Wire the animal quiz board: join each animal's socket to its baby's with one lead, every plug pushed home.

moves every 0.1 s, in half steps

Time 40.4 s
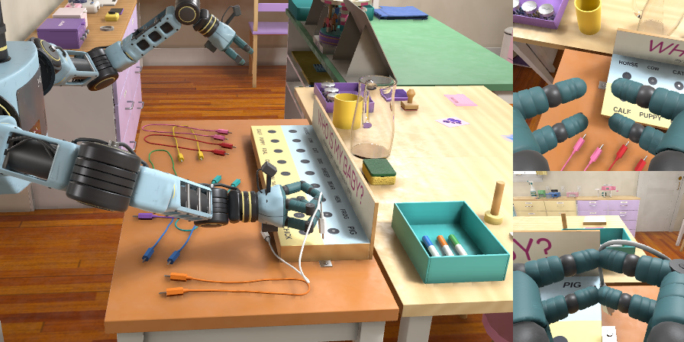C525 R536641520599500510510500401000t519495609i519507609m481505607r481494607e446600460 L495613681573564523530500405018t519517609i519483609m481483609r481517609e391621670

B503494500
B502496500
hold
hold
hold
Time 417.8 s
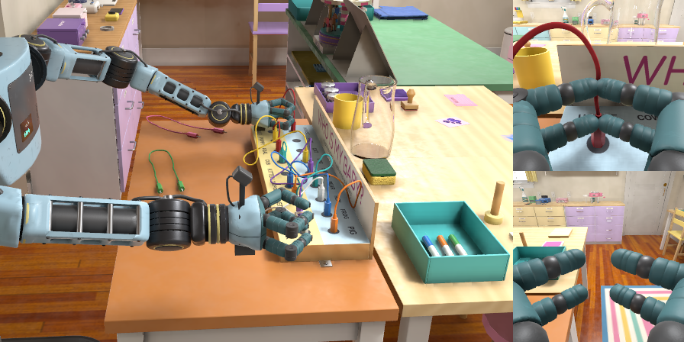C525 R526616460599500510510500401019t519482609i519518609m481518609r481482609e399599435 L531649672599499511511500401000t519505609i519493609m481493608r481507608e406619669

L498510501
L498500501i500513489
L500498500t500496495i500508492m500506494r500494494
Lt500505499i500498498m500497499r500503499
Lt500512500i500490500m500490501r500509501
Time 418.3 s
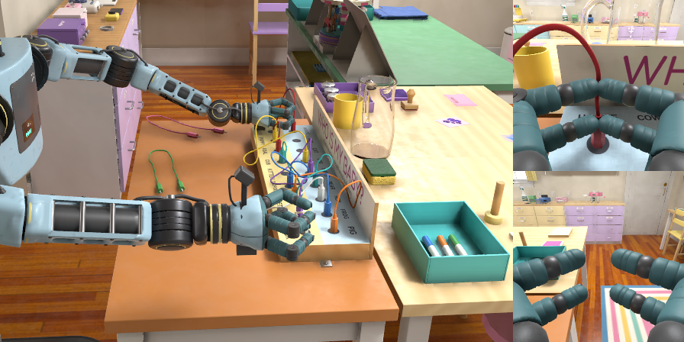C525 R526617460599500510510500401019t519482609i519518609m481518609r481482609e399599435 L531649672599500511511500401000t519506608i519493608m481493607r481508607e406618670

Lt500512501i500488501m500489502r500511502
Lt500509501i500490501m500489502
L496496499i500495500m500495501r500505501
Lt500501500i500499500m500499501r500501501
Lm500501500
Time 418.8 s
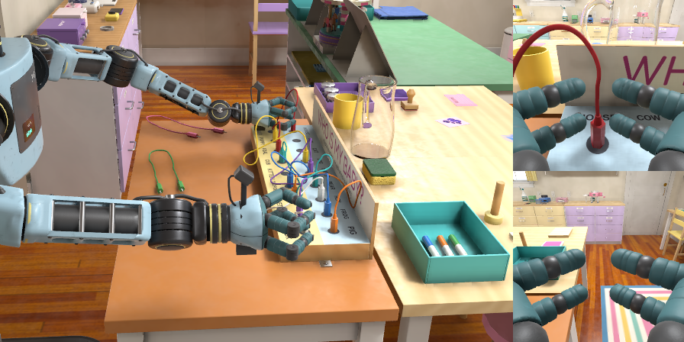C525 R526617460599500510510500401019t519482609i519518609m481518609r481482609e399599434 L531649672599500511511500401020t519518609i519482609m481481609r481518609e406618670

hold
hold
L488496501
L478492502
L468480504
L460466506
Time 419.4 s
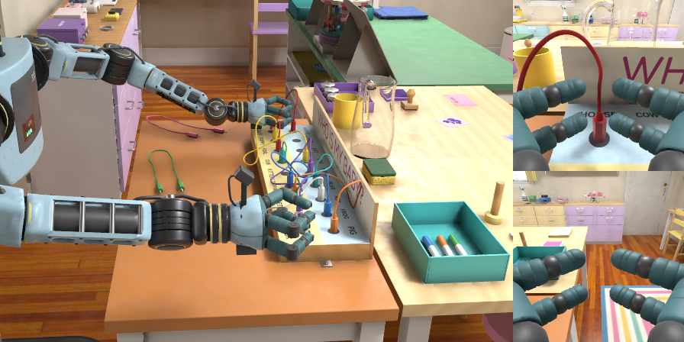C525 R526617460599500510510500401019t519482609i519518609m481518609r481482609e399599434 L528648672599500511511500401019t519518609i519482609m481482609r481517610e403617672

L455450510
L450438513
L444428515
L442424513
L455442510
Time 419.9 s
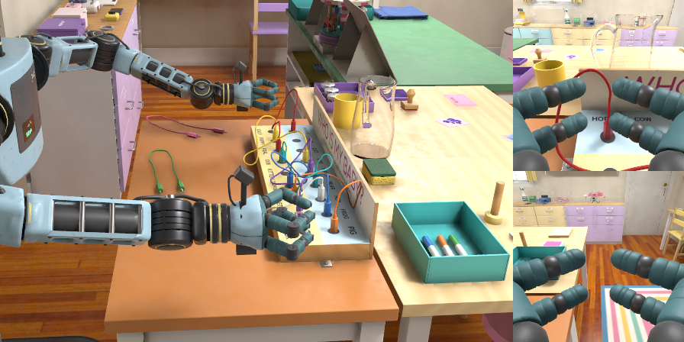C525 R526616460599500510510500401019t519482609i519518609m481518609r481482609e399599434 L517634675599500511511500401019t519518609i519482609m481482609r481517610e392610680

hold
hold
L498496501
hold
hold
L498498499486494502500
